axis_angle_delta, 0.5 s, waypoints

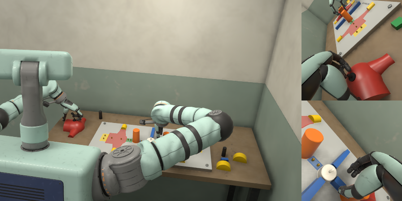R 570 -272 61, 2 -1 -100, 100 4 2, 32, tips 13 17 105, 18 61 105, 3 61 105. L 637 158 42, 1 0 -100, -16 99 0, 46, tips 3 8 103, 14 -63 92, 5 -37 62. Base. Camera -466 -357 760, 89 11 -45, 14 -99 4

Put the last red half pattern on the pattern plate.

right position: 0.0 0.0 0.0; rotation: 0.47 0.88 -0.02 1.0; gripper: 3.2; thumb: 0.0 0.0 0.0; index: 0.0 0.0 0.0; middle: 0.0 0.0 0.0
left position: 0.0 -0.1 -0.2; rotation: 0.35 0.51 -0.78 0.6; gripper: 3.4; thumb: 0.3 -1.5 0.2; index: 0.0 0.0 0.0; middle: 0.0 0.0 0.0
base: 0.0 0.0 0.0
